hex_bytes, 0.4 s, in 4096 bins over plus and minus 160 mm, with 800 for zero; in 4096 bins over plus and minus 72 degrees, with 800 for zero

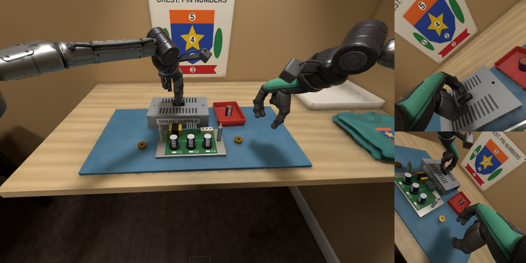R 189 259 358, 1 100 0, -39 0 92, 38, tips 15 20 124, 24 73 125, 6 73 125, -10 40 66, -21 39 59. L -66 294 525, 1 100 0, 3 0 -100, 29, tips 15 -25 124, 24 -68 125, 6 -70 125, -10 -40 66, -21 -39 59. Base. Head -3 33. Camera 392, 0 65 76, 100 -1 0

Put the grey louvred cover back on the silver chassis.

8008008008008008009A78008008008008008008008008008008008008008008007FF7FA897800800800E9E80179280480086D803800897800800800800800800800800800800800800
